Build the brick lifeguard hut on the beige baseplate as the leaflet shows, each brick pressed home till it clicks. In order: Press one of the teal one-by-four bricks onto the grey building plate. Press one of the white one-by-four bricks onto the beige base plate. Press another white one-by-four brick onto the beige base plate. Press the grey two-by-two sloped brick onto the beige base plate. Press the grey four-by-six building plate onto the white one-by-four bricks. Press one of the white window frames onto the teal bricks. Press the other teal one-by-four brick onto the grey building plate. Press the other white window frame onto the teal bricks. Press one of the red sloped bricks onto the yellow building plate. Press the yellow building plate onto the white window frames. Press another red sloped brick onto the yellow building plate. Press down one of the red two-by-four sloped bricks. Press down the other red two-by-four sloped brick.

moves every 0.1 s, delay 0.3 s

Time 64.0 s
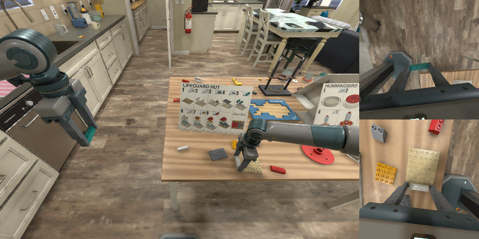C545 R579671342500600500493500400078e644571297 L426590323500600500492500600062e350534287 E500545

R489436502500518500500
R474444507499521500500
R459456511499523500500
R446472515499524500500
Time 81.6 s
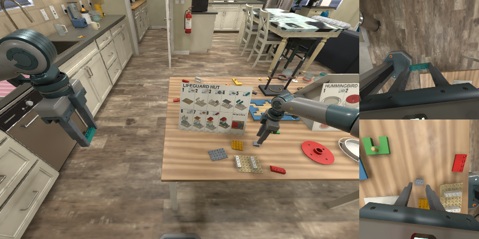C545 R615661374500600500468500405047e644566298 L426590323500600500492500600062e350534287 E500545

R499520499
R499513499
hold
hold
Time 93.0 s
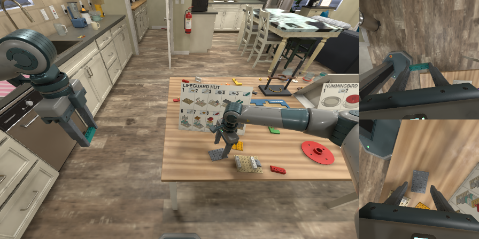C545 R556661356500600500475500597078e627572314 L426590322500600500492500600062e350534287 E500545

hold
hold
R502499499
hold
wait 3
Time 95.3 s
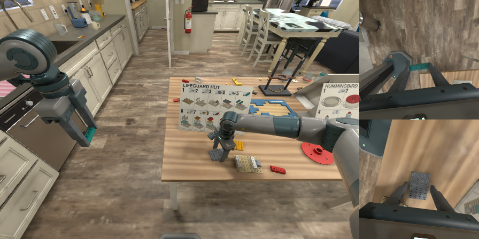C545 R556673356500600500475500597078e625579314 L426590322500600500492500600062e350534287 E500545

R500500499500500500490
R501500499500500500490
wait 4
R500491499500501500500
R500481499500502500500e502488503
R500464500500503500500
R501451499500503500500
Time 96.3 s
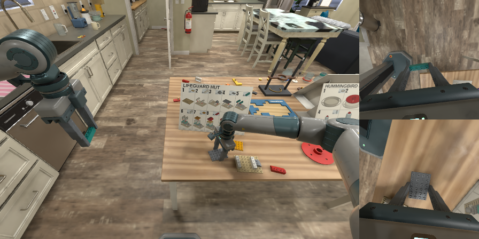C545 R556673356500600500475500597063e625579314 L426590323500600500492500600062e350534287 E500545

R501441498500504500500
R505436497500505500500
R516439493500506500500
R528447487499508500500e526470483
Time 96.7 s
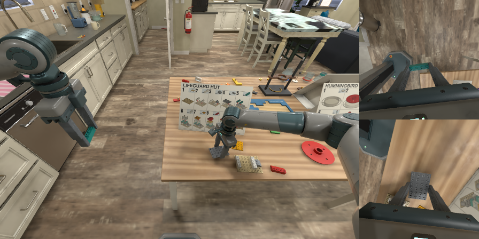C545 R556664356500600500477500597063e626574314 L426589322500600500492500600062e350534287 E500545

R542462481499509500500
R552477477499510500500
R559489474499510500500
R560498473500510500500
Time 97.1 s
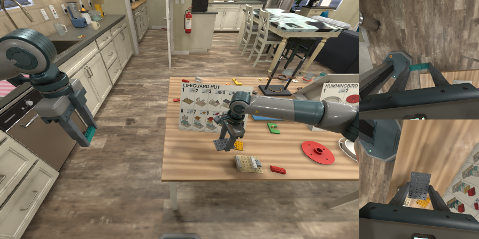C545 R560645354500600501484499599063e632564311 L426590322500600500492500600062e351534287 E500545

R554509476500510500500
R544521480500509500500
R529532487500507499500
R516539492500506499500e503513492
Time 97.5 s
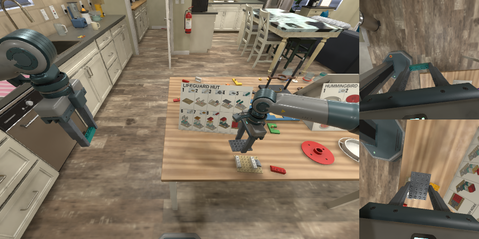C545 R577640347500600500495500600063e646560298 L426590323500600500492500600062e350534287 E500545

R507537497e498512500
R502531499500503500500
R500520499
hold
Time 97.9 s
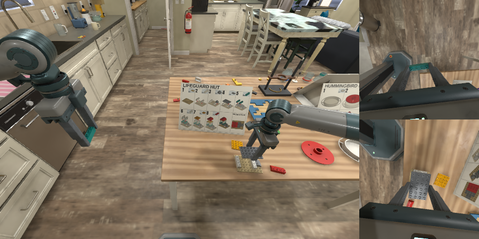C545 R588649342500600500504500600063e652563289 L426590323500600500492500600062e350534287 E500545

hold
hold
hold
hold
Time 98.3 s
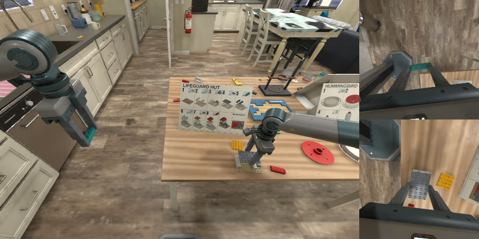C545 R589657342500600500506500600063e651566289 L426590323500600500492500600062e350534287 E500545

hold
hold
R499499499
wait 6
R500504499
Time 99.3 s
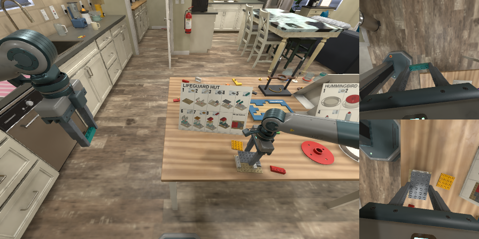C545 R589657342500600500506500600063e651566289 L426590323500600500492500600062e350534287 E500545

R500510499
R500515498
R500518498
R500517499
R500515499
hold
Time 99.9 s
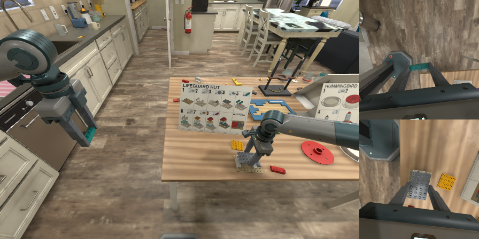C545 R589660342500600500506500600063e650567289 L426590323500600500492500600062e350534287 E500545

R500504499
hold
hold
hold
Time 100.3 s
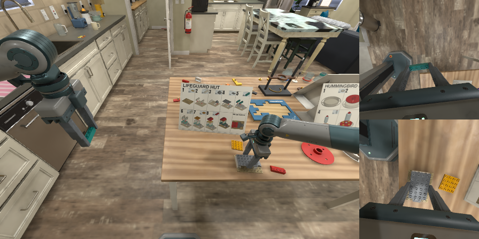C545 R589665342500600500506500600063e650570289 L426590323500600500492500600062e350534287 E500545

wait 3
R500500499
R500501499
R500502499
R500503499
R500505499
